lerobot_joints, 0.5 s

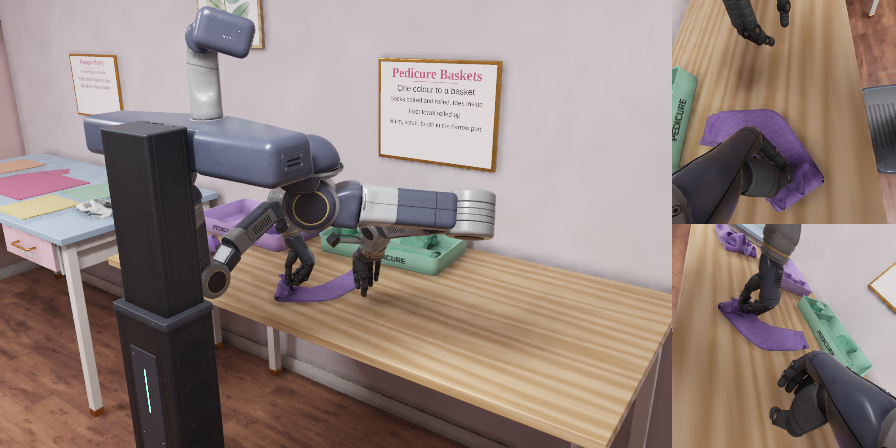R joints 49 81 -116 111 51 -36 34, 422 -83 87, 0 0 -100, 68 73 0, 28, tips 15 25 125, 21 68 125, 4 69 125, -13 69 121, -28 71 109. L joints -3 19 -3 95 11 -108 -46, 412 158 44, -27 34 -90, -50 75 43, 0, tips 15 -42 124, 17 -51 126, 4 -52 126, -13 -47 122, -28 -49 109. Torso joints 609. Base. Camera -741 -921 751, 74 59 -32, 61 -79 -2
{"right_j1.pos": 48.6, "right_j2.pos": 81.5, "right_j3.pos": -115.7, "right_j4.pos": 111.0, "right_j5.pos": 51.1, "right_j6.pos": -36.1, "right_j7.pos": 33.8, "right_grip.pos": 30, "right_thumb_x.pos": 14.8, "right_thumb_y.pos": 25.2, "right_thumb_z.pos": 124.6, "right_index_x.pos": 20.8, "right_index_y.pos": 68.4, "right_index_z.pos": 125.0, "right_middle_x.pos": 3.8, "right_middle_y.pos": 68.6, "right_middle_z.pos": 125.3, "right_ring_x.pos": -12.7, "right_ring_y.pos": 69.1, "right_ring_z.pos": 121.2, "right_little_x.pos": -27.7, "right_little_y.pos": 70.9, "right_little_z.pos": 109.3, "left_j1.pos": -2.6, "left_j2.pos": 18.8, "left_j3.pos": -2.6, "left_j4.pos": 95.4, "left_j5.pos": 11.3, "left_j6.pos": -108.1, "left_j7.pos": -46.2, "left_grip.pos": 0, "left_thumb_x.pos": 14.9, "left_thumb_y.pos": -42.3, "left_thumb_z.pos": 124.4, "left_index_x.pos": 16.8, "left_index_y.pos": -51.4, "left_index_z.pos": 125.6, "left_middle_x.pos": 4.0, "left_middle_y.pos": -51.6, "left_middle_z.pos": 125.5, "left_ring_x.pos": -12.8, "left_ring_y.pos": -47.0, "left_ring_z.pos": 122.0, "left_little_x.pos": -27.5, "left_little_y.pos": -49.2, "left_little_z.pos": 109.2, "t1.pos": 609.3, "forward.pos": 0.0, "left.pos": 0.0, "turn_left.pos": 0.0}

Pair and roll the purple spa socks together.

{"right_j1.pos": 48.6, "right_j2.pos": 81.5, "right_j3.pos": -115.8, "right_j4.pos": 111.0, "right_j5.pos": 51.1, "right_j6.pos": -36.1, "right_j7.pos": 33.8, "right_grip.pos": 30, "right_thumb_x.pos": 14.8, "right_thumb_y.pos": 25.2, "right_thumb_z.pos": 124.7, "right_index_x.pos": 20.8, "right_index_y.pos": 68.3, "right_index_z.pos": 125.0, "right_middle_x.pos": 3.7, "right_middle_y.pos": 68.9, "right_middle_z.pos": 125.3, "right_ring_x.pos": -12.7, "right_ring_y.pos": 69.2, "right_ring_z.pos": 121.2, "right_little_x.pos": -27.6, "right_little_y.pos": 70.6, "right_little_z.pos": 109.3, "left_j1.pos": -4.2, "left_j2.pos": 19.5, "left_j3.pos": -3.7, "left_j4.pos": 91.9, "left_j5.pos": 10.2, "left_j6.pos": -105.4, "left_j7.pos": -44.5, "left_grip.pos": 0, "left_thumb_x.pos": 18.2, "left_thumb_y.pos": -66.2, "left_thumb_z.pos": 113.6, "left_index_x.pos": 19.1, "left_index_y.pos": -36.7, "left_index_z.pos": 119.6, "left_middle_x.pos": 4.6, "left_middle_y.pos": -44.6, "left_middle_z.pos": 122.1, "left_ring_x.pos": -12.8, "left_ring_y.pos": -47.7, "left_ring_z.pos": 122.0, "left_little_x.pos": -27.7, "left_little_y.pos": -49.9, "left_little_z.pos": 109.2, "t1.pos": 609.3, "forward.pos": -0.1, "left.pos": 0.0, "turn_left.pos": 0.0}
